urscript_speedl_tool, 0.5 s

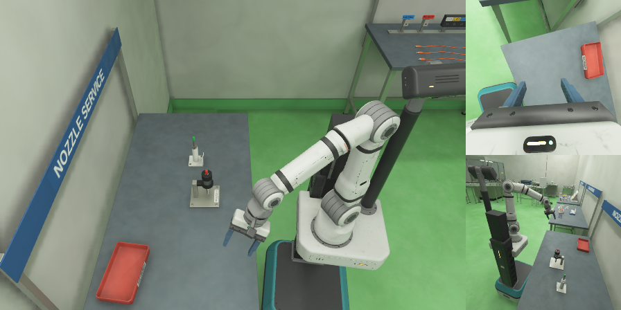R 21 960 532, -35 91 -23, -92 -30 24, 72. Base. Camera 1244, 0 72 69, 100 0 0

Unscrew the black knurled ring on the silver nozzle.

speedl(in_tool([-0.224, 0.178, 0.032, -0.14, -0.27, 1.03]), a=5)
rq_move(88)
set_base([0.000, 0.000, 0.000])
